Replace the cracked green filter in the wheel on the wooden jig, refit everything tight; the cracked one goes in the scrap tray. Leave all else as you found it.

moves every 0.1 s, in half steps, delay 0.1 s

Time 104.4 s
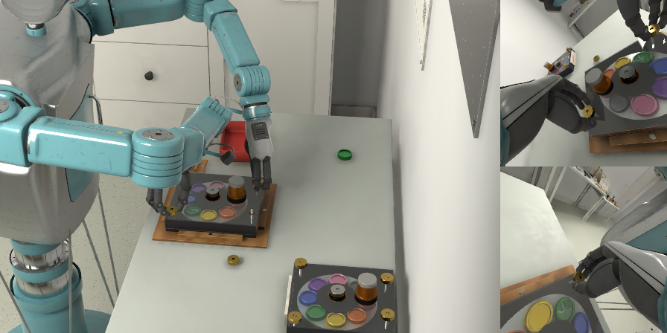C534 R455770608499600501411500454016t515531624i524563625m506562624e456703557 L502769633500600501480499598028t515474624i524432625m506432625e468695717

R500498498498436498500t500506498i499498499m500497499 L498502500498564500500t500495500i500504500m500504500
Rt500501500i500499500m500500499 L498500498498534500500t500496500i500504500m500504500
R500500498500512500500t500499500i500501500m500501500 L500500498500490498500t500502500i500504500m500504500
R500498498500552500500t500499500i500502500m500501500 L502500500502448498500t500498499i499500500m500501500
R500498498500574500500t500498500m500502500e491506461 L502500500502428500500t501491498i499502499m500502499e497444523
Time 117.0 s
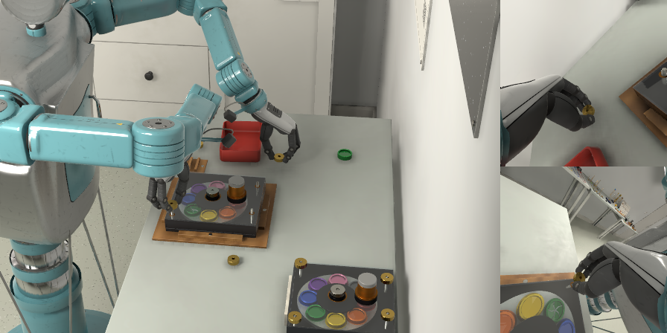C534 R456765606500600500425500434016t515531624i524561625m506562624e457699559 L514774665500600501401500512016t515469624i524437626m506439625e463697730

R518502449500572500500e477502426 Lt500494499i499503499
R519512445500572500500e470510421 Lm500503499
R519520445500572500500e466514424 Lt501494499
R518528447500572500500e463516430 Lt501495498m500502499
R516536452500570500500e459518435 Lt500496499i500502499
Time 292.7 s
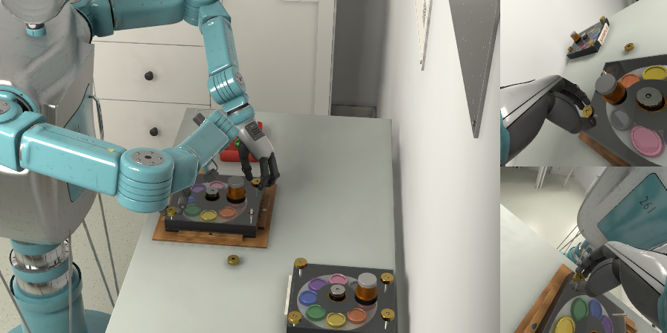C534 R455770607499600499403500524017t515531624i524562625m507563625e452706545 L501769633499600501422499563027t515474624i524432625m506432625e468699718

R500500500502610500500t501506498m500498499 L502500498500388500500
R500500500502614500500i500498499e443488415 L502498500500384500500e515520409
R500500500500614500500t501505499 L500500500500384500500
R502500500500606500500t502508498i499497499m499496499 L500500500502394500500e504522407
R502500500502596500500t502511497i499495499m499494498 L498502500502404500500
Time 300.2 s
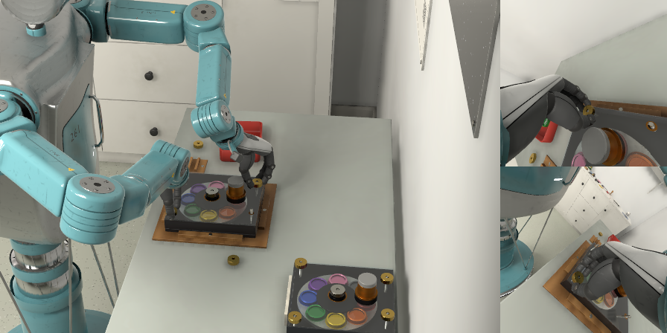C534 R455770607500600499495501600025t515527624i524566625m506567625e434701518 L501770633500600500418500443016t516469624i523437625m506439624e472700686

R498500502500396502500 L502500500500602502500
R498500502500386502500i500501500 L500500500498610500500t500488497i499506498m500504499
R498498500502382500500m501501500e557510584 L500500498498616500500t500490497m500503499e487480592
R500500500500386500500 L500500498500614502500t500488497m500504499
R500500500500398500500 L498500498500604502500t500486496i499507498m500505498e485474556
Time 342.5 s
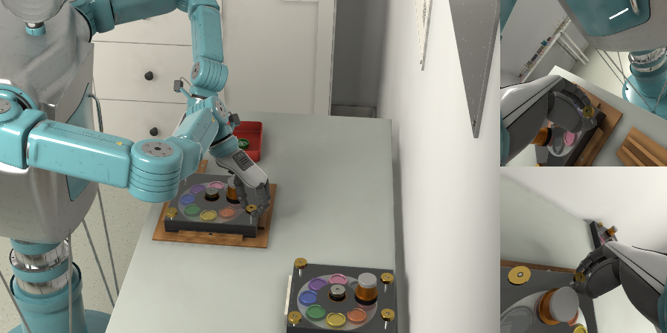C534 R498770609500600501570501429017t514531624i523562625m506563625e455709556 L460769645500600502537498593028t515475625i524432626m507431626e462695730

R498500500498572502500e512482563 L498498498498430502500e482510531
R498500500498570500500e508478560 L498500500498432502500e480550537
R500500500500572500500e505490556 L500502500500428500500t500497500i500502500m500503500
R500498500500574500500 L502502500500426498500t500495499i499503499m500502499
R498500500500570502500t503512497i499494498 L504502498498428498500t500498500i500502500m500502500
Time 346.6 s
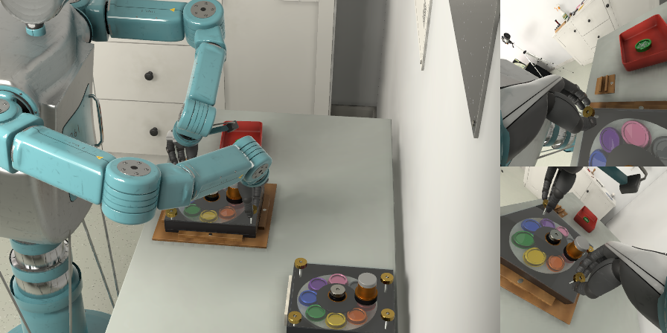C534 R498770608499600499524501597017t515530624i523562625m507562625e447704535 L459769645501600501559500419027t516474624i524433625m506432625e472699688

R500500500502566500500e495468491 L500500500498434500500e499502542
R498500500500568500500e493516489 L500500500498432500500
R500500500500574500500 L502500500500428500500
R502500500500582500500t504514496m499494497 L500500500500422500500
R504500499500588500500 L500500500500416500500e491502570
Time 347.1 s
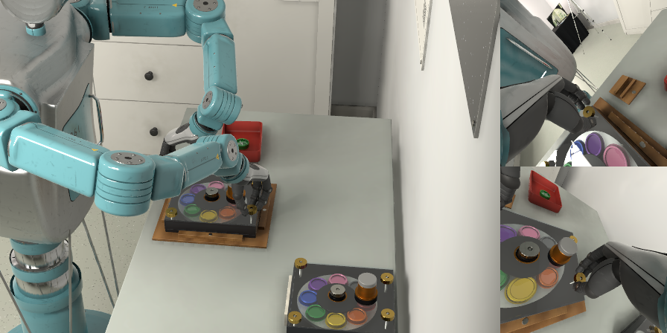C534 R497770608499600499577501564016t513531624i523561625m507564625e446699532 L460769645501600501596499471027t516474624i524432625m506432625e472701700

R504500499500598500500 L500500502500406500500
R502500500500608498500 L500500502500394500500e477492592
R502500498500616498500 L500500500498386500500
R502500498500616500500e534520590 L502500500498384500500e465480591
R502500498500608500500 L500500500500392500500
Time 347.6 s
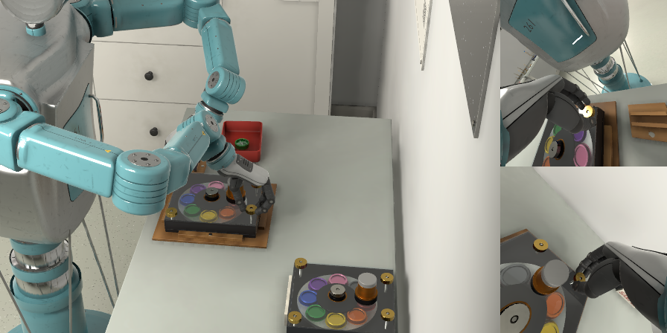C534 R498770609499600500600501490016t515531624i524561625m506563624e452706544 L460769645500600502588499547027t516474624i524432625m506432625e467700721

R500500498498598500500e520514582 L500500500500404500500
R499500496498586500500 L500500500498416500500
R500500498498574500500e512492563 L498500500498426500500e483478526
R500500498498568500500e511472559 L496500499500432502500e482520531
R500500498498568500500e509474557 L498500498500430500500e480552531
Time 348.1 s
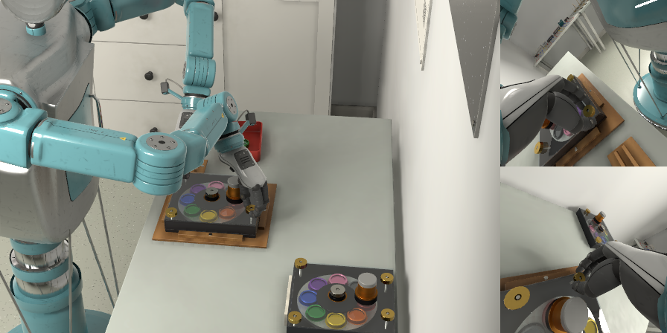C534 R498770609499600501550501413016t516531624i524562625m506563624e457709564 L460769645500600501513499599027t516474624i524432625m506432625e460693734

R500500498500572500500e503492554 L502500500500426500500t500498500i500502500m500502500
R500500498500572500500 L504500499500426498500t500496499i500501500m500502499
R498500498500564500500t501510498i499496499m500496499 L504500498498434498500t500492499i500503500m500504499
R498500498500538500500t500503500i500499500m500499500 L502500498498460498500t499496500i500504500m500505500
R498500498500506500500t500499500i500501500m500501500 L500500498498492500500t500503501
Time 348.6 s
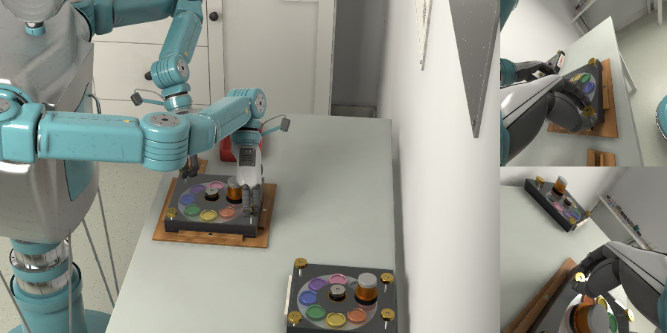C534 R498770608500600501490501401017t516531624i524562625m506563624e457708578 L460769645499600501453499588022t516471624i524434625m506434625e457705738

R500498498500470500500i500501500m500502500 L500500498500530500500t500499500i500499500m500499500
R500498500500442500500t500499500i500502500m500502500 L500502500502556500500t501491498i499501500m500501499
R500498500500430500500t500499500i500502500m500503500e504476451 L500500500500570500500t501489497i499502499m500502498
R500500500500428500500t500498500i500503500 L500500500500574500500t501489497i499504499m500504499e516436480
R502500500500430500500m500501500 L502498498500570500500t500489496i500505498m500504498
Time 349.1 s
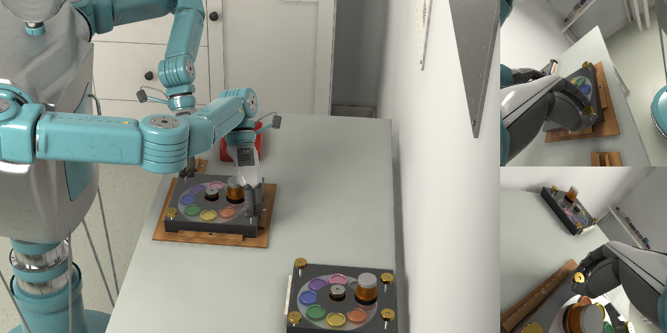C534 R498769608500600501517501402022t516528625i524565625m506565624e458706573 L459770645499600501479499598018t516469624i523436625m506436625e458700738

R500500500500432500500i500502500 L504498498500566500500m500505498e517478472
R500500500502428500500i500502500m500501501 L502500498500572500500
R500500500502420500500t499499500m500502501 L502498498500580502500t500488497
R502500498500410500500e485472427 L500498498500594502500
R500500498500398500500 L500498498498606500500t499487496i499507498m500506498
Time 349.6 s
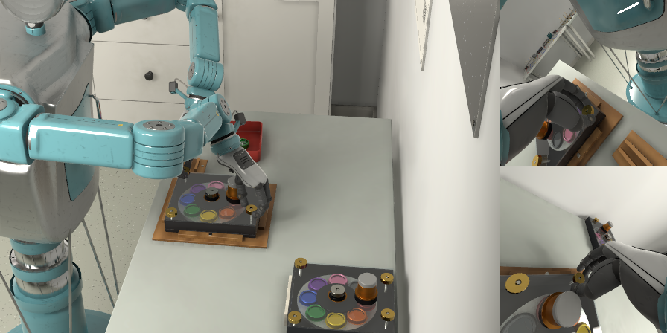C534 R498769608500600501575501433026t516526625i524568625m506567625e456700559 L460770645500600502542499591017t516468623i524436625m506437624e462697731

R500500500500388502500e469474413 L498498498498614500500t499487496e536522415
R500500500500384502500 L498498498500618500500
R500498498502390500500e465478432 L498498498502612500500e528504402
R500500498502402500500 L498498500502600500500
R500498500502416500500 L498498500502586500500
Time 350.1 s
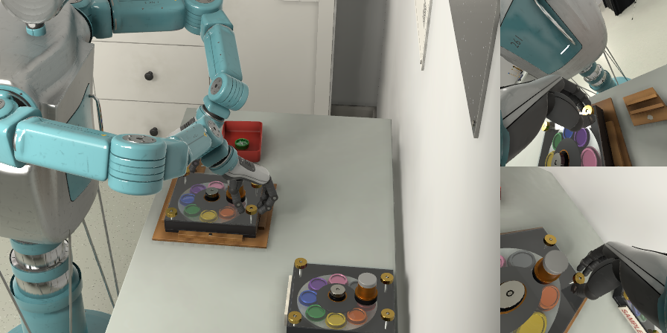C534 R498770608499600499597501525027t515526625i524568625m506568625e449694539 L460770645501600500599500515017t516468624i524437625m507437624e470702710

R500500500502430500500e494466497 L498498500502572500500e507494441
R502500500500438500500 L498498500502564500500
R504498499500442500500 L498498502502560500500
R504498501500446500500e498540488 L498498502502556500500
R500500502500446500500t500502500i500498500m500498500e493578477 L498498502502554498500e501490464
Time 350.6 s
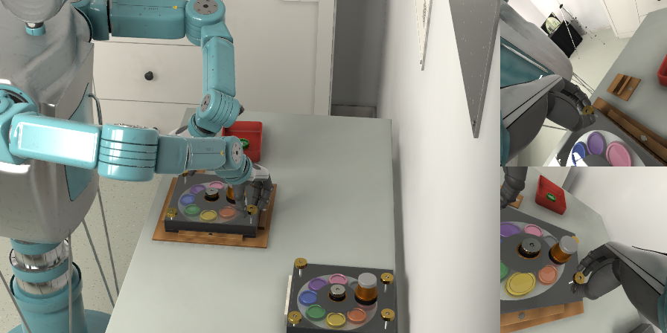C534 R498769608499600499563501578027t515526625i524568625m506568625e448687537 L460770645500600500588500452017t516469624i524437624m507437624e472702695

R498502498500436500500t500505499e497596488 L498498502502564498500
R498502500500424500500t500503500 L500498502502576498500t500488496i499505499m499505498
R498502500502440500500t500502500i500497500m500498500 L500498502502558500500t500494498i500502499m500502499
R498500502t500504499i500498499m500498499 Lt500501500i500500499m501500500
R500500500500518498500t501510497i499496498m500496498 L500498502500480500500i500499500m500499500
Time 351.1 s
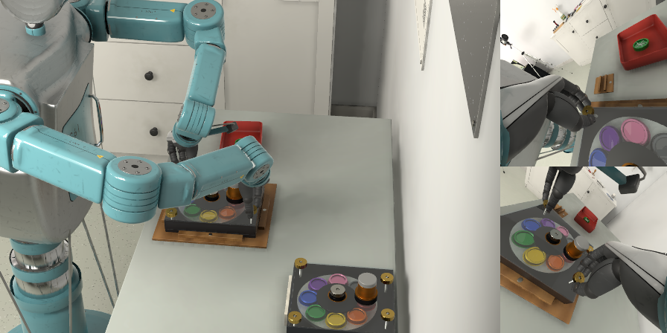C534 R498770608499600499513501599022t515528624i524566625m506566625e448705537 L460770645501600500550500413017t516469624i524437625m506437624e472700687

R500500500498558500500t501515495i499494498m500494497e491458479 L500498502500442498500t500501500i500498500m500498500e502504528
R500500502500574500500m500495498 L500498500500426500500t500501500i500497501m500497500
R500498502500570500500 L500498500500430500500t500501500i500499500
R498498502500564500500e500464500 L500500500500436500500t500501500e501504540
R500500502500566500500t502512497e498498496 L502500500500434500500t500502500i500499500m500498500
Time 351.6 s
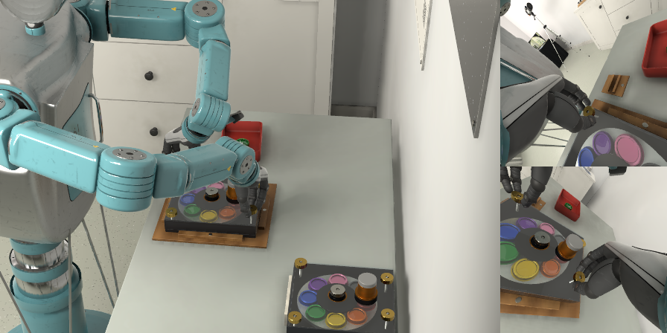C534 R498770608499600499552501585017t515531623i524563624m506563624e446696534 L459769645501600501581500442023t516472624i524434625m507434625e472701693

R500500502502572500500i499495499 L502500500500430500500
R502498502502580500500t503513497m500495499 L500500500498422500500t500502500i500498500
R502498502500588500500 L498502502498416500500i500498501e489504574
R502500502500600500500i499494498m500494498 L500500502500404500500
R502500500500610498500t502514496i499494498e535522566 L500500502500392500500e475492592
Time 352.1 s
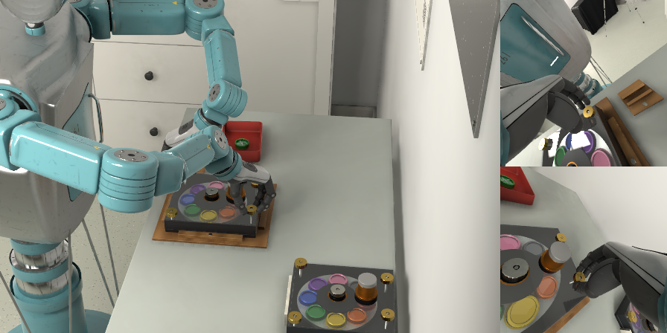C534 R497770608498600500594501535017t515531624i523563625m506563624e447699535 L459769645500600501600500505027t516474624i524433625m507432625e471702708

R504500499498616498500 L500500502500386500500
R502500500498616500500e536516594 L502500502500386500500e465478589
R502498498498610500500e528512591 L502500500500394500500
R502498498498600500500 L502500500498404498500
R502500498498588500500t504515495m499494498 L498498500498414500500
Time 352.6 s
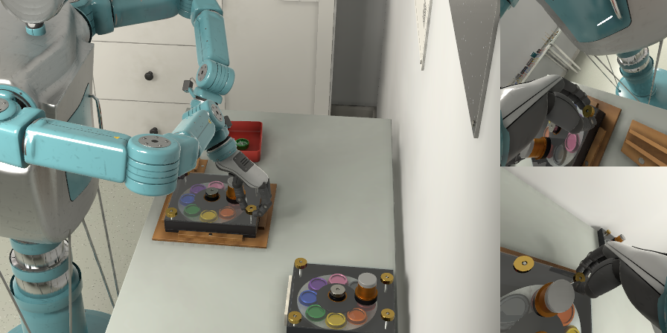C534 R498770608500600501581501441017t514531624i523562624m507563624e455704555 L460769645500600502551498586027t516474624i524432626m507432625e463697729

R500500498498576500500e508516562 L496498499498424502500e482498531
R500500498500572502500e507500558 L498500496498430502500e480542533
R500500498500574502500e505490558 L500502498500428500500
R500498498498574500500 L502500500500426498500t500499500i500502499
R500500498498574500500 L504500499500426498500t500494499i499504499m499502500
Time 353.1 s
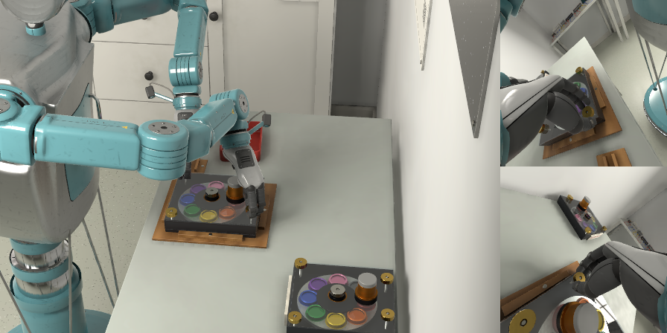C534 R498770609500600501523501403016t515531624i523562624m506563624e457707571 L459769645498600501484499599027t516474624i524432626m507432625e458700738

R500500498500556502500t501508498i500497499m500497499 L504502499498442500500t500496500i500505500m499504500
R500500498500526502500t499500500i500499500m500499500
R500500498500506500500t500499500i500501500m500501500 Lt499503501i500503501m500504501
Rt501499500i500502500m500502500 Lt500498500i500500499m501500500
Rt501499500i500503500m500503500 Lt501492498i499503499m500502499
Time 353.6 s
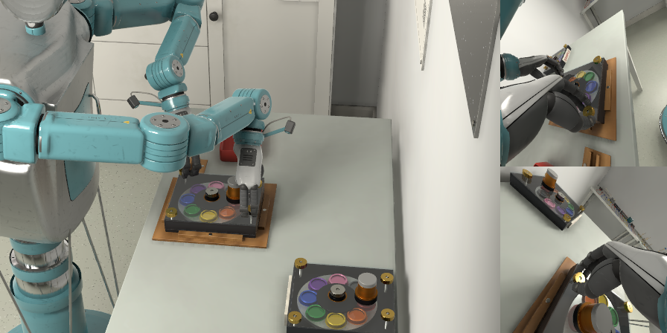C534 R498770608500600501484501401019t514529624i524562625m506563625e457709579 L460769645499600500448499586020t515471624i524436625m506436625e457708738

Lt501485496i499505498m500504498
Rt500499500i500501500 Li499506498m500504498
R500500500500494500500 L502500498500504498500t501486496i499508498m500506498
R500498500500472500500e504486481 L500500498500526500500
R500496500500448500500t500499500m500501500 L500498500502552500500t502486496i499507498
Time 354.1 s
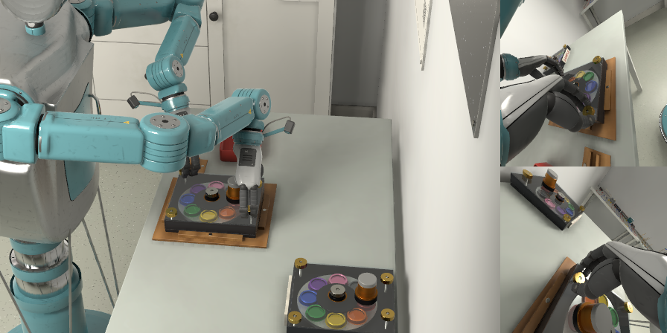C534 R498770608500600501486501401023t515527624i524565624m506566625e457709579 L459770645499600500449500586017t515470624i523438625m507438624e457708738

R500498498500432500500t500498500i500502501 L500500500500568500500t502488497i499506498m500503499
R500500500500428500500m500502500 L498500500500574500500t501491498i499505499m500502499
R500500500500428500500 L500500500500572500500t501489497i499506498m500503499e519444473
R500500500500430500500i500501500 L502500500500570500500t501487496i499507498m499505498
R500500498500426500500m501500500e495472444 L500500500500574500500t501486496i499508497
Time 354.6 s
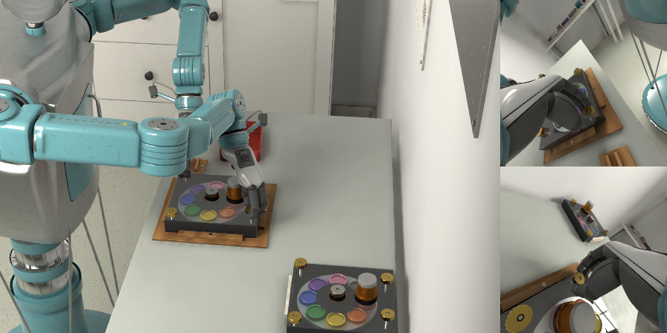C534 R498770608500600500541500409027t515526624i524567625m506568625e457704568 L460770645499600501503499600017t515469624i523437625m507438624e459696736

R500500500500420502500i500501500 L500500500500582500500
R502500500500410502500 L500500500500594502500i499509497m500505498
R502500500502398502500e475474416 L498500500500606502500
R500500498502390500500 L498500500500614500500
R498498500500386500500e465476418 L498500500500616500500e532508403
